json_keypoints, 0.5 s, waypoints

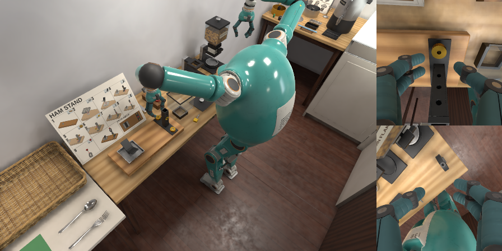R 278 -297 321, 2 1 -100, -63 -77 -2, 44, tips 0 -31 145, 12 30 147, -12 30 147. L 322 360 107, -18 -1 -98, 0 -100 1, 44, tips 0 31 145, 12 -30 147, -12 -30 147. Base. Camera -353 883 1059, 40 -47 -79, -73 -69 4
{"right": {"points": [276.0, -298.4, 441.4, 298.1, -272.9, 322.0, 257.7, -321.9, 320.9], "thumb": [0.0, -30.8, 145.3], "index": [11.5, 30.0, 146.8], "middle": [-11.5, 29.5, 146.8]}, "left": {"points": [343.5, 360.8, 225.0, 321.6, 328.1, 107.2, 321.7, 391.9, 106.7], "thumb": [0.0, 31.2, 145.3], "index": [11.5, -29.7, 146.5], "middle": [-11.5, -29.7, 146.5]}, "base": [0.0, 0.0, 0.000]}

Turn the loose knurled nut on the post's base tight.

{"right": {"points": [276.0, -298.3, 441.1, 298.0, -272.6, 321.6, 257.6, -321.8, 320.6], "thumb": [0.0, -31.4, 145.3], "index": [11.5, 30.0, 146.9], "middle": [-11.5, 29.4, 146.9]}, "left": {"points": [343.2, 361.2, 204.4, 322.1, 328.2, 86.5, 322.1, 392.1, 86.0], "thumb": [0.0, 30.8, 145.1], "index": [11.5, -30.0, 146.6], "middle": [-11.5, -30.0, 146.6]}}
